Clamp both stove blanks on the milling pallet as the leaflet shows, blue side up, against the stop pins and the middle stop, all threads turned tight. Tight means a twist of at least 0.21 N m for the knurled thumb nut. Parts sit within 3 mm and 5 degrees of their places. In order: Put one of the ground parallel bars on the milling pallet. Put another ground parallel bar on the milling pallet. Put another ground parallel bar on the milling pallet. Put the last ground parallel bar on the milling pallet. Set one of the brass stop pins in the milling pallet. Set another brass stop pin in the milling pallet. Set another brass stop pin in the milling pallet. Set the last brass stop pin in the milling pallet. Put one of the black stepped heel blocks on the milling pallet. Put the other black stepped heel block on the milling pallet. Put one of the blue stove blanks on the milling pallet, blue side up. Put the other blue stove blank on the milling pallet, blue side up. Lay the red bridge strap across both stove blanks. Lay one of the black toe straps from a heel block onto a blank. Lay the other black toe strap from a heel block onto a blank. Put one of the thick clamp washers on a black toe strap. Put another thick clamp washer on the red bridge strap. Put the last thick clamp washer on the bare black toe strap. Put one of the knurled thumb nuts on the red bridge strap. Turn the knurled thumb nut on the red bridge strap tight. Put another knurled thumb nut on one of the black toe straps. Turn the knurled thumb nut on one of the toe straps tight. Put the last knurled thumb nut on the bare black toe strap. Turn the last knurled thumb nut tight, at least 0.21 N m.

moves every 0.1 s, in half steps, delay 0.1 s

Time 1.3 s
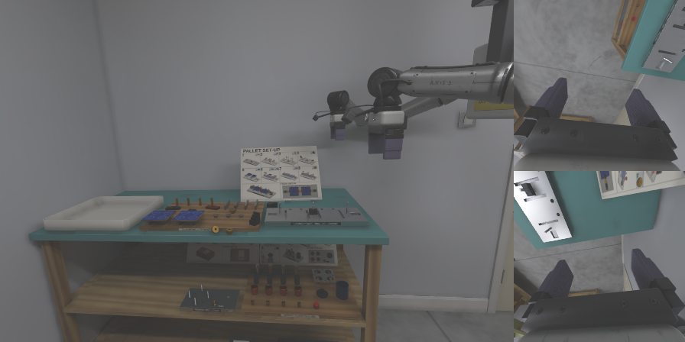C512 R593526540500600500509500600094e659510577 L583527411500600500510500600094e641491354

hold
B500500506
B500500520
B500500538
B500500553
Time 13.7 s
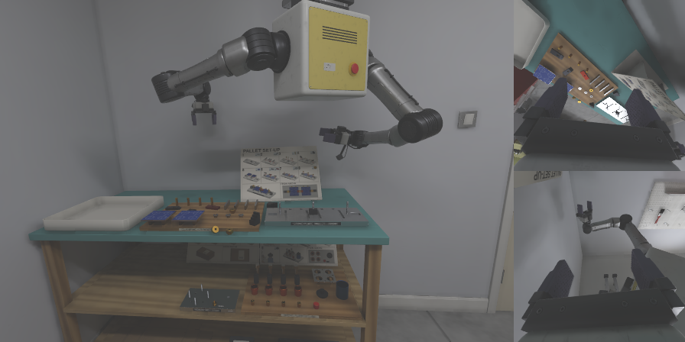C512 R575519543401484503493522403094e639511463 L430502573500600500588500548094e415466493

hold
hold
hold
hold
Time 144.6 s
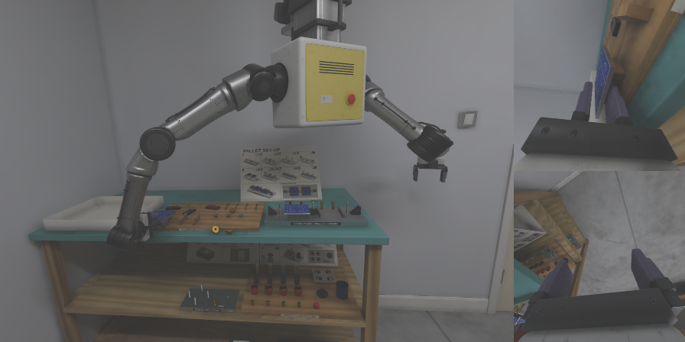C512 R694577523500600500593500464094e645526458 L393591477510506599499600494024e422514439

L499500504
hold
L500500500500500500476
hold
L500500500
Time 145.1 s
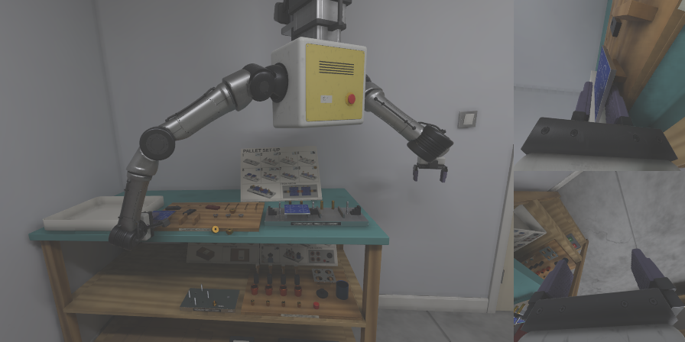C512 R694577523500600500593500464094e645526458 L393591478510506599499600494024e422514440

hold
hold
hold
hold
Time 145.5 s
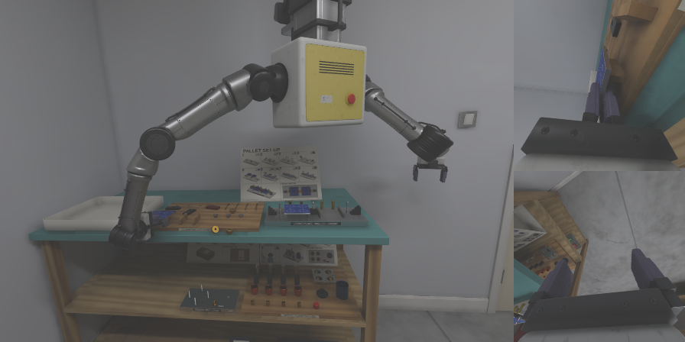C512 R694577523500600500593500464094e645526458 L393591478510506599499600494006e422514440

hold
L500480500
L504460501
L523440498
L553436500
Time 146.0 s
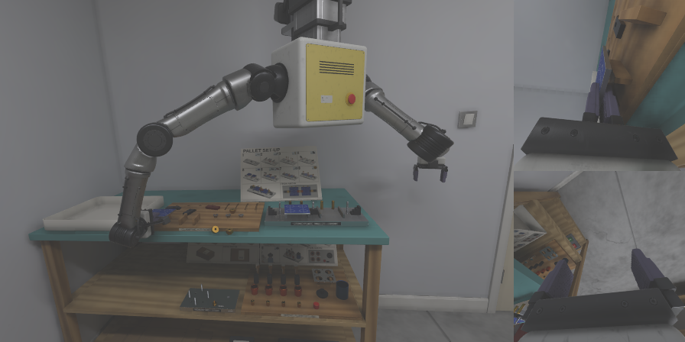C512 R695577523500600500593500464094e645526458 L394588478509507599499600493006e420509438

L585454499
L604480500
L613496501501500498500
L614498502
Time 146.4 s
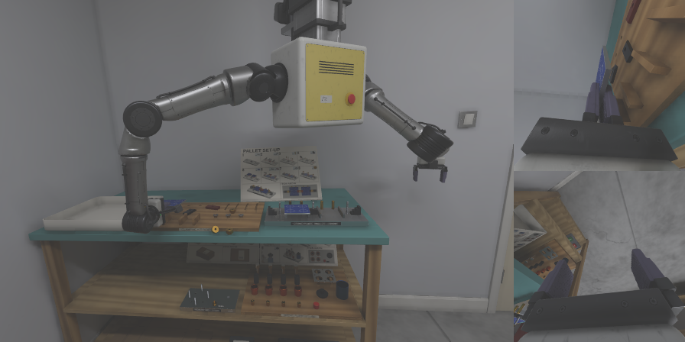C512 R694577523500600500593500464094e645526458 L408579478509507599499600493006e417495431

L613498501
L613500501
L615500500
L614500502e506524506
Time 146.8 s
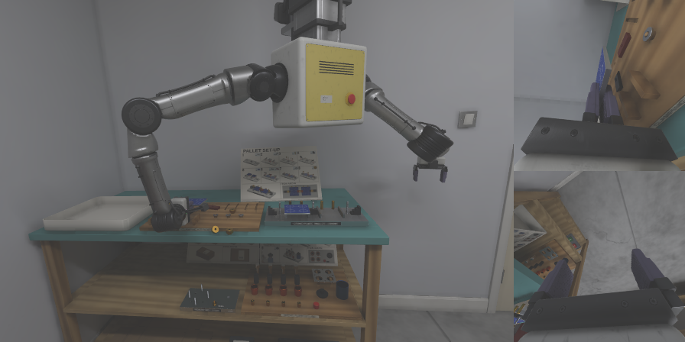C512 R694577523500600500593500464094e645526458 L431579478509507599500600493006e418494428

L613500501
L611498503
L613498501
L613498501
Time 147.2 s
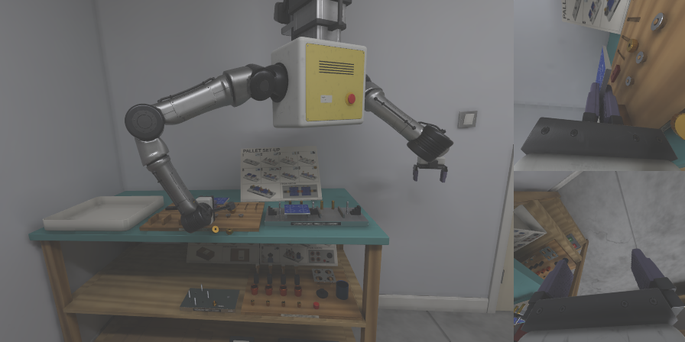C512 R694577523500600500593500464094e645526458 L455579479509507599500600493006e419500429

L613500501
L611500500e525562512
L611498500
L611498503
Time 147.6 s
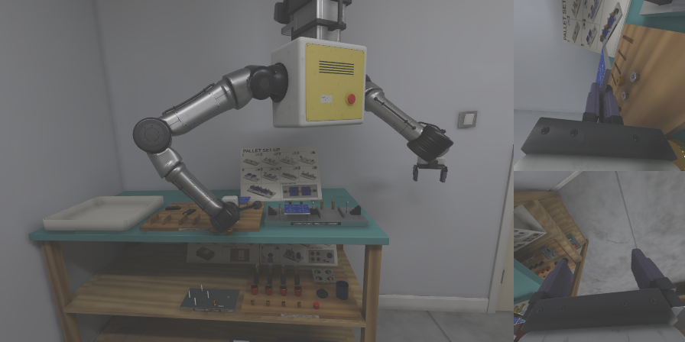C512 R694577523500600500593500464094e645526458 L478579478509507599500600493006e424511430

L611498503
L613500501
L611498500e557572509
L611498500e563572511
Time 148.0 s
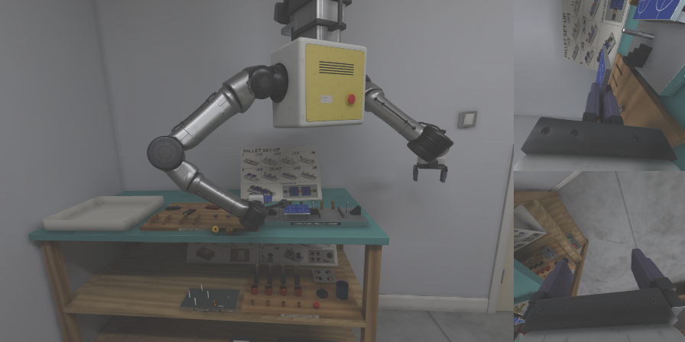C512 R694577523500600500593500464094e645526458 L501578479509507599500600493006e432525432

L611498503
L613498501
L611500500
L611500500
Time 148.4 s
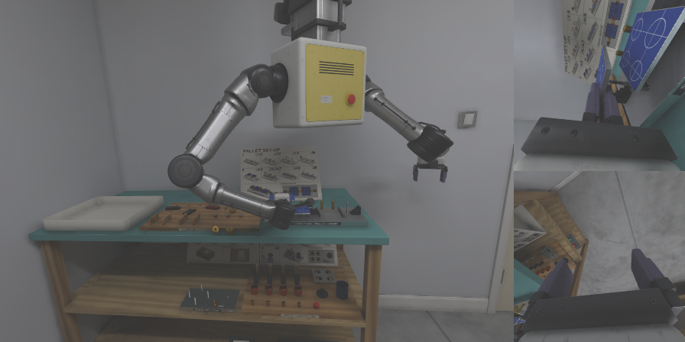C512 R694577523500600500593500464094e645526458 L524578479509506599500600494006e446539433

L610498502e590554505
L613498501e594550508
L611498503e599544506
L610500502
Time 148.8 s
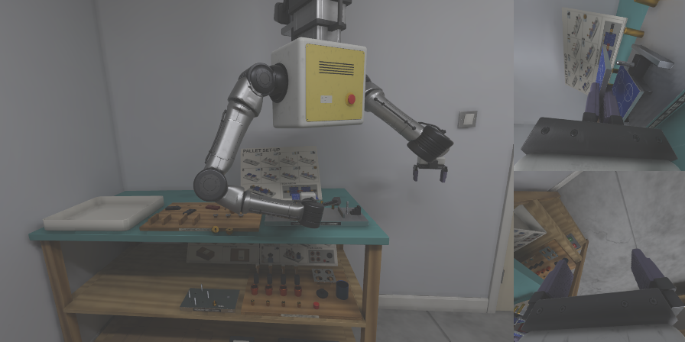C512 R694577523500600500593500464094e645526457 L546578479509506599500600494006e465550433

L601510500502500501500
L587520500
L552530501500500500500
L521536502
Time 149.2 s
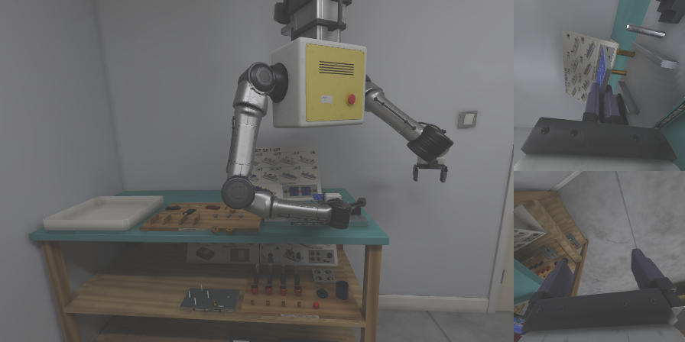C512 R694577523500600500593500464094e645526458 L567580479508506599499600494006e484556433

L500526500
hold
hold
L500500500
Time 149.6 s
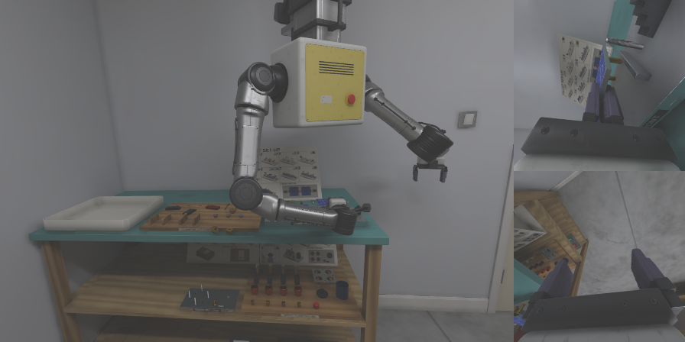C512 R694577523500600500593500464094e645526458 L570585479509506599500600494006e488557434

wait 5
L501500498
L502500497503500499500
L503504495
L502508497
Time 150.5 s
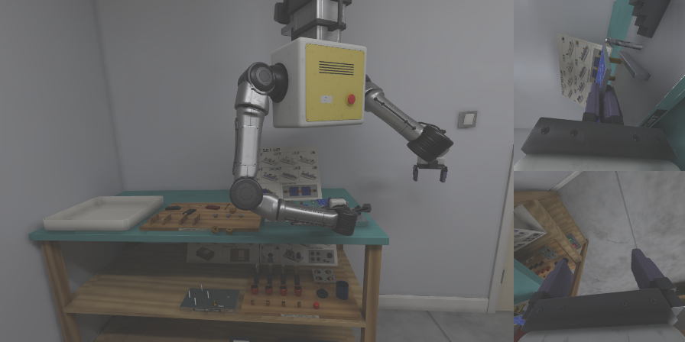C512 R694577523500600500593500464094e645526458 L570585479509506599500600494006e488557434

L501510498
L500510500
L500510500
L500510500
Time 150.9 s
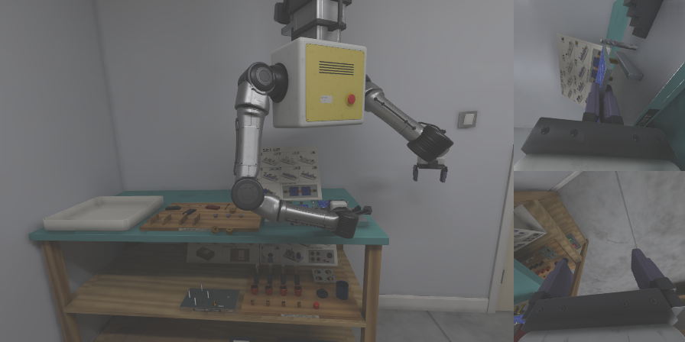C512 R694577523500600500593500464094e645526458 L571587478509505599500600495006e489557434

L500510500
L500510500
L500510500
L500510500
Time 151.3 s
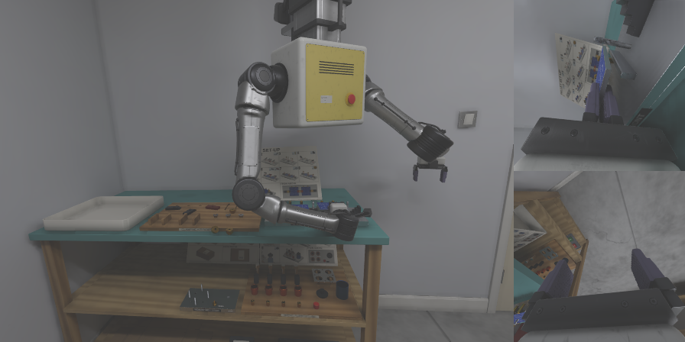C512 R694577523500600500593500464094e645526458 L570589478509505599500600495006e490557435

L499508502
L498504503
L497502505
L497500505
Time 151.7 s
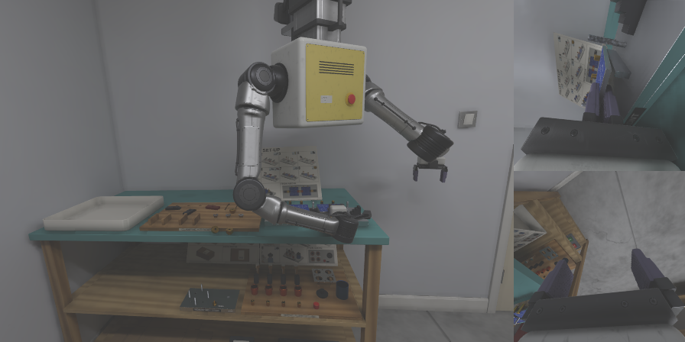C512 R694577523500600500593500464094e645526458 L570591478509505599500600495006e491558435

hold
hold
hold
L499500502500500500515
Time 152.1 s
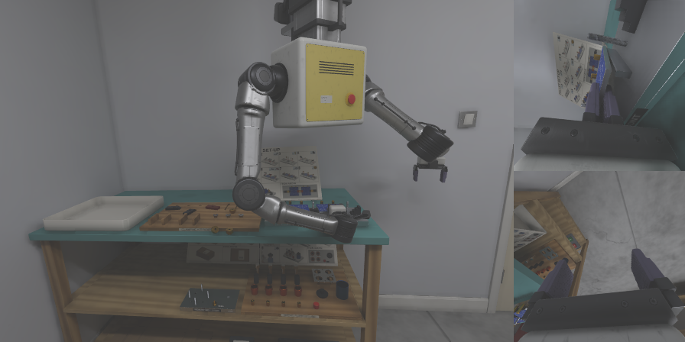C512 R694577523500600500593500464094e645526458 L570591479509505599500600495006e490558435

hold
hold
hold
hold
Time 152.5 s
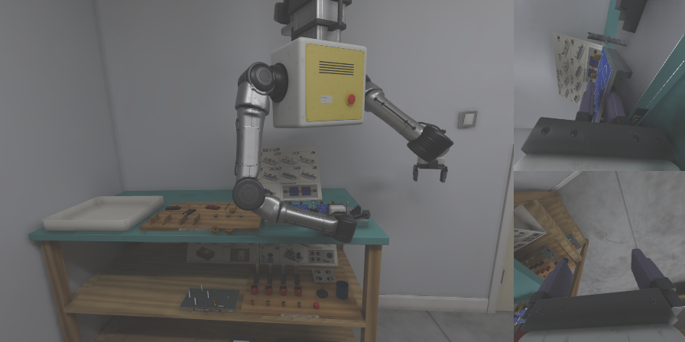C512 R694577523500600500593500464094e645526458 L570591479509506599500600494021e490558435

hold
L499500490
L499500473
L497500455e500496486
L495500443
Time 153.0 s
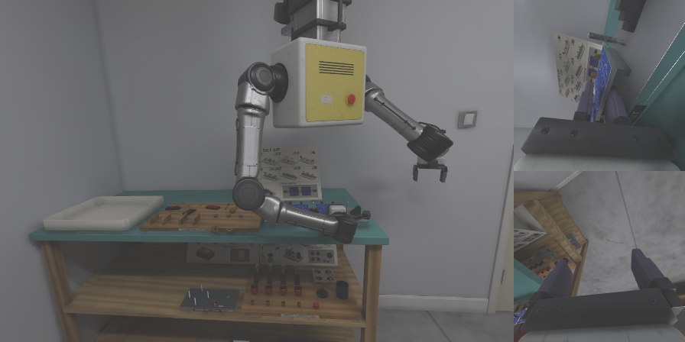C512 R694577523500600500593500464094e645526458 L570591477509505599500600495021e490557434

L494494448
L497482462
L499480480
hold
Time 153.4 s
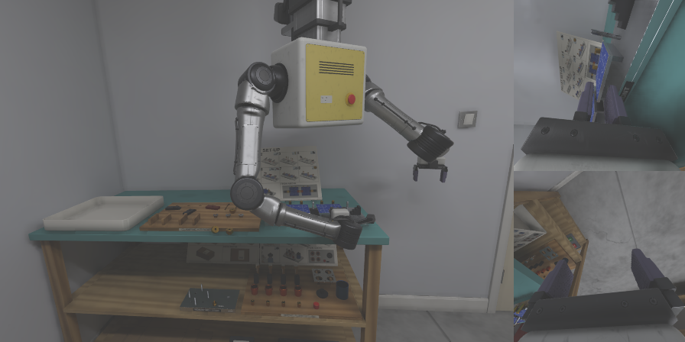C512 R694577522500600500593500464094e645526458 L569590467509506599500600494021e489556430

hold
L500500500
hold
R500496500 L500496500
R500486500e500484500 L500484500e499484502
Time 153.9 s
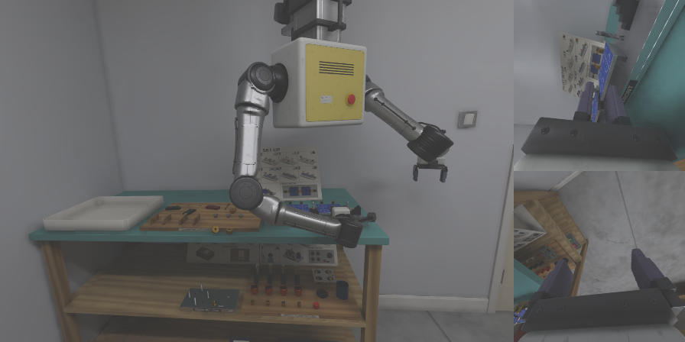C512 R694577523500600500593500464094e645526458 L569588466509505599500600495021e489555429

R500468500e500468500 L500468500e501468503
R500454500e500454500 L500454500e499456502
R500444500e501452498 L500446500e497454498
R500448500e501452498 L500448500e497454498
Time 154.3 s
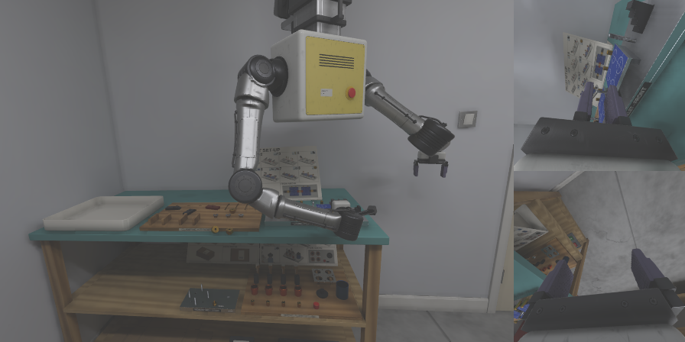C512 R694570523500600500593500464094e645521457 L569581466509505599500600495021e489550430

R500454500e500456500 L500454500e498456499
R500458500e500456500 L500456500e500456500
R500456500e500456500 L500456500e500456500
R500458500e500456500 L500458500e500456500
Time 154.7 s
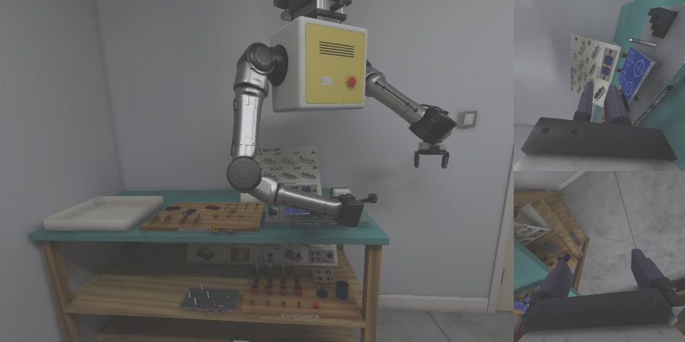C512 R694560523500600500593500464094e646511457 L569571466509505599500600495021e488541429

R500460500e499458502 L500460500e502458501
R500468500e498460503 L500466500e503458502
R500482500e496474502 L500482500e505470503
R500494500
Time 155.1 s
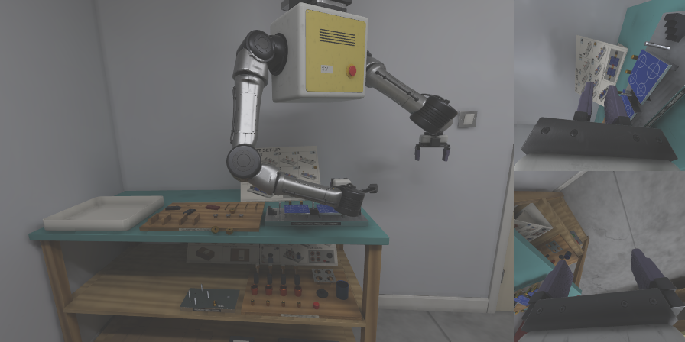C512 R694552523500600500593500464094e645502457 L569563466509505599500600495021e489532429

hold
hold
hold
L482500509493500503521
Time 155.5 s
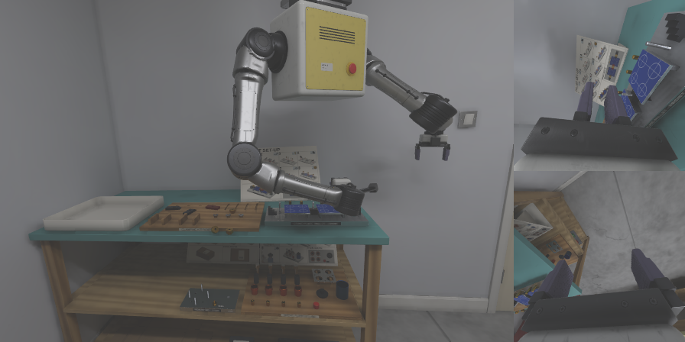C512 R694552523500600500593500464094e645501458 L569563466509505599500600495021e489530430

L458504520487500505500
L424508534476502508500
L404512542468502508500
L387512550462502510500
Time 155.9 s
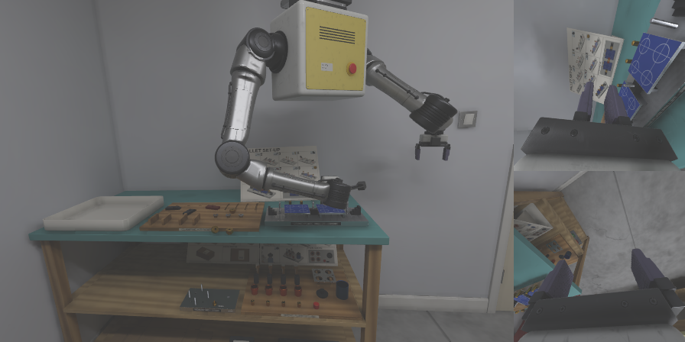C512 R695552523500600500593500464094e645501458 L558564471509518598496598482024e480529429

L379512554461502512500e383458513
L376512556461502512500e383450520
L376514556459504511500e390444520
L375514553459504511500e396436522
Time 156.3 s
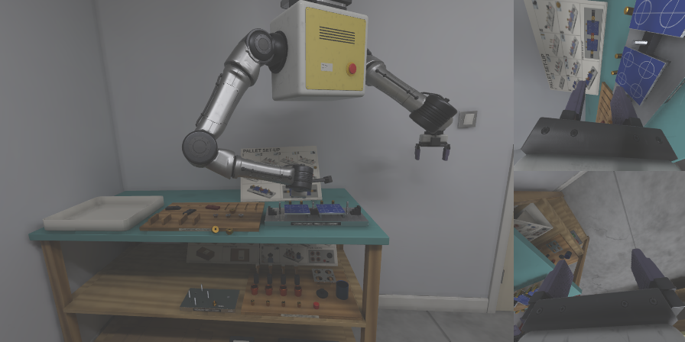C512 R694552523500600500593500464094e645501458 L534567482508545589487589456042e456520432

L376512552459504511500e402434528
L375512553459506511500
L376512552457506510500
L376512552457506510500
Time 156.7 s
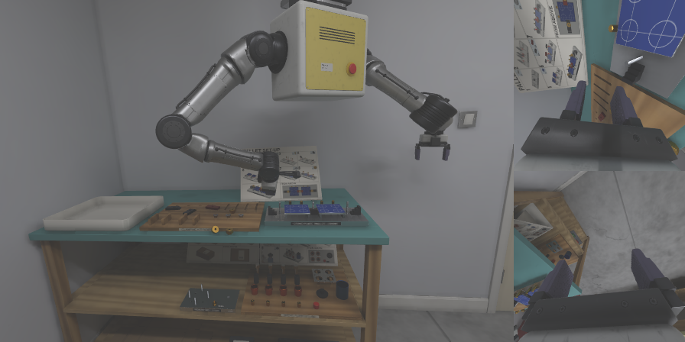C512 R694552523500600500593500464094e645501458 L508570493506570571479571433042e436507437

L376512552457506510500
L374510551457506507500e437424554
L374510551457506507500
L374510551457508507500
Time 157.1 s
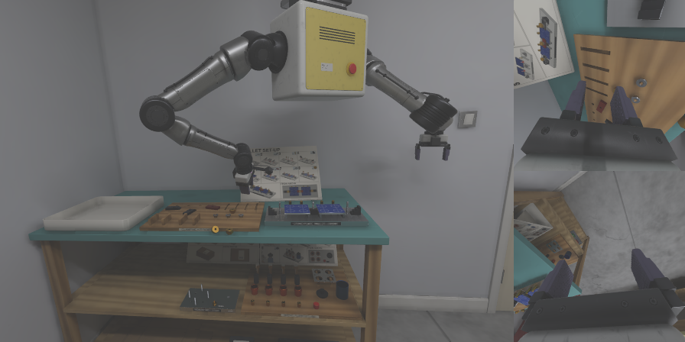C512 R694552523500600500593500464094e645501458 L482572504504588547472546416042e421491446

L377510547457508507500
L376508549455508506500
L379510547456508504500
L397524542462506503500
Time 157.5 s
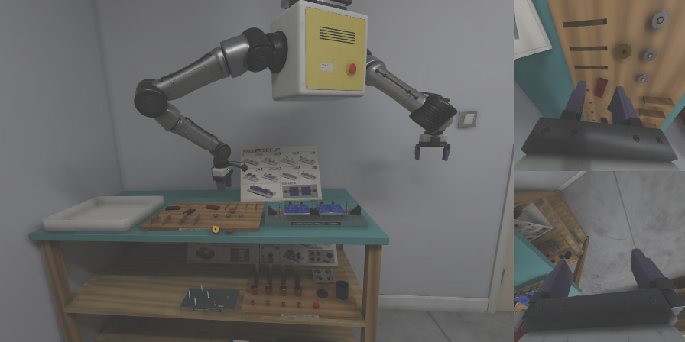C512 R694552523500600500593500464094e645501458 L457574515502598519465518408042e413478458

L419542530469506503500
L452562518479504503500
L474570509
L493566500
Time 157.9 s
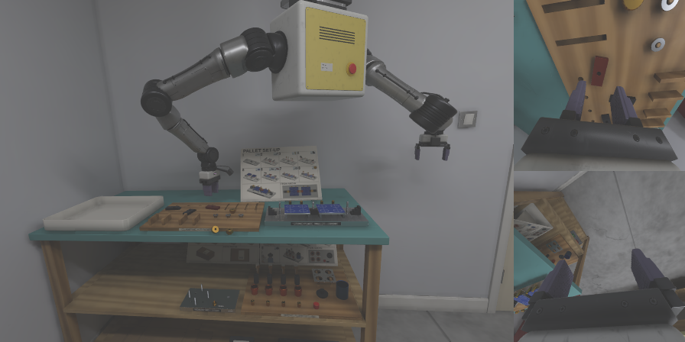C512 R694552523500600500593500464094e645501458 L442583521500600500461500408042e413477471

L498552499
L500528500
hold
hold
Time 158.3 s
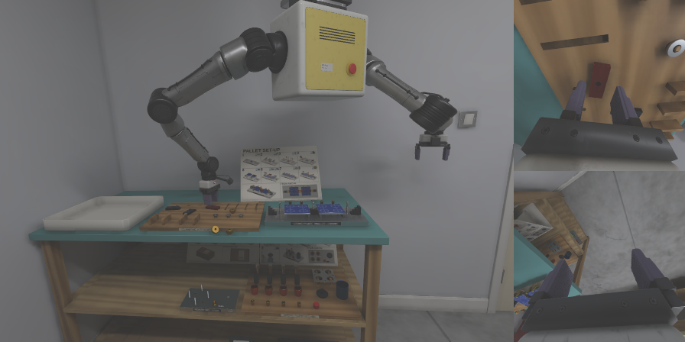C512 R694552523500600500593500464094e645501458 L441592521500600500461500408042e416483475

hold
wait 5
L504514501
L507526500
L509532501
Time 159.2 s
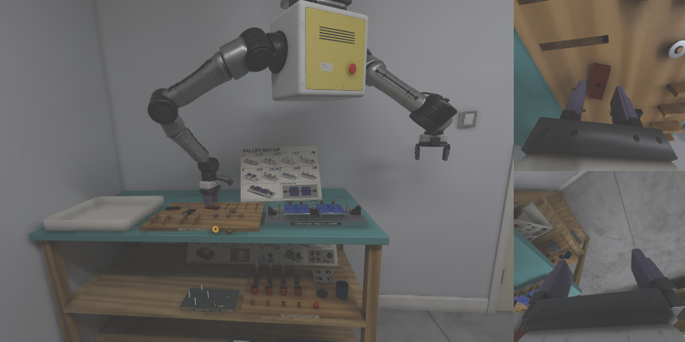C512 R694552523500600500593500464094e645501458 L442594521500600500461500408042e416484475

L502526501503498499460
L500518500503498499460
L500510500500500500460
hold
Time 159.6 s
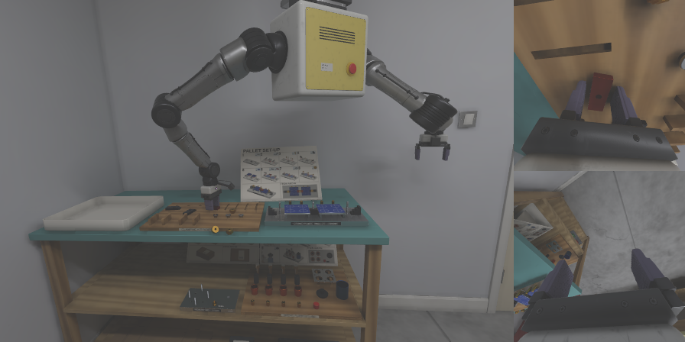C512 R694552523500600500593500464094e645501458 L443599521500600501462501407042e418488477

hold
L498500499500500500467
hold
hold
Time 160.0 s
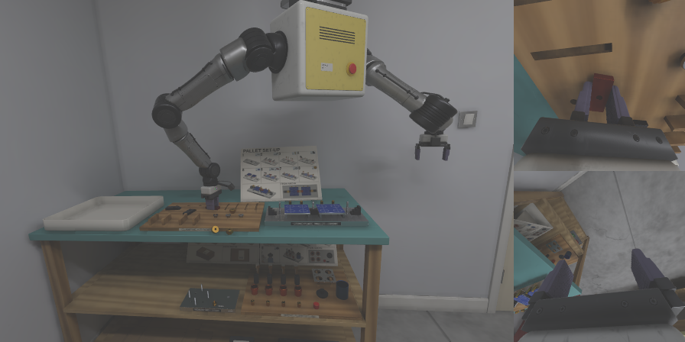C512 R694552523500600500593500464094e645501458 L443599521500600500462500408026e419488477

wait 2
L500482500e493484500
L500458500
L502428501
L512410496
L545414487500496500500
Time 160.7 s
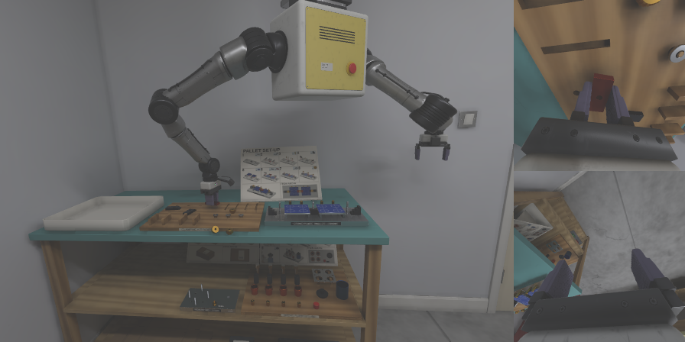C512 R694552523500600500593500464094e645501458 L443591521500600500462500408026e416483475

L581434477500492500500
L609466470500492500500
L619488467500492500500
L625502464498490499500
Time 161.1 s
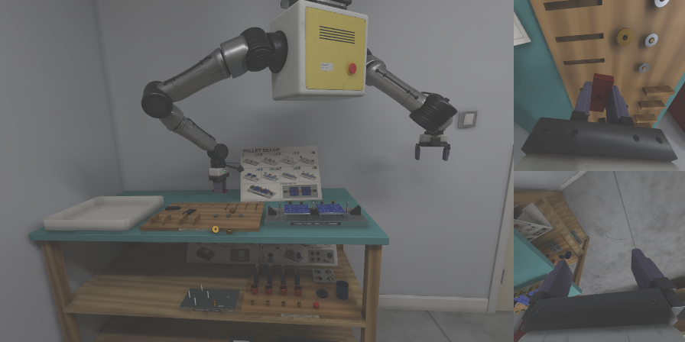C512 R694552523500600500593500464094e645501458 L457577517499600501465500406026e414479470

L625502464498490499500
L624502466500490500500e536564529
L623502464500490500500
L623502464501490498500
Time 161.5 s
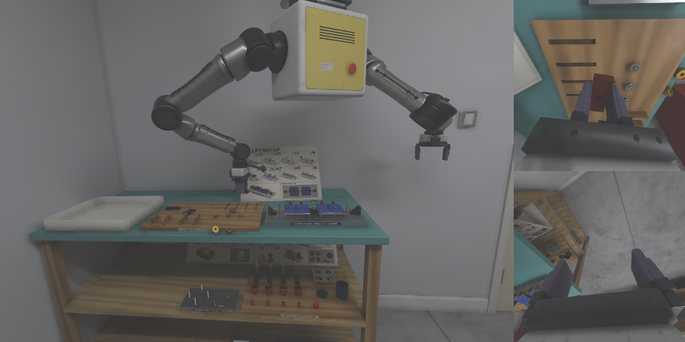C512 R694552523500600500593500464094e645501458 L482578509499600500472500404026e420491474

L623500464499492497500
L623500464498492499500
L624500466500490500500
L625500464500490500500
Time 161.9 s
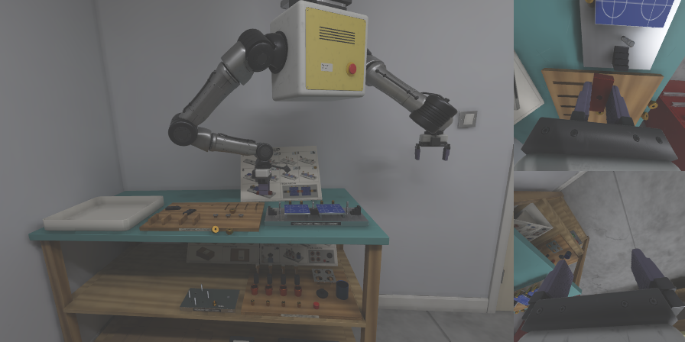C512 R694552523500600500593500464094e645501457 L507578502500600500478500402026e433507479

L624502463500490500500
L623502464500492500500
L623500464500492500500e610562509
L613500468500492500500
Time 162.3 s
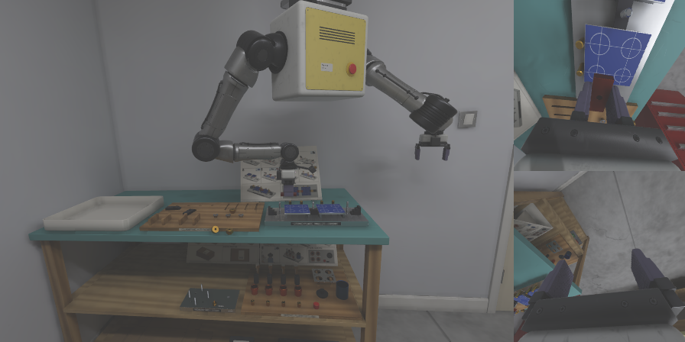C512 R694552523500600500593500464094e645501457 L533579494500600500485500401026e453523481

L597502474500492500500
L564514480
L531522490
L507520497500498500500
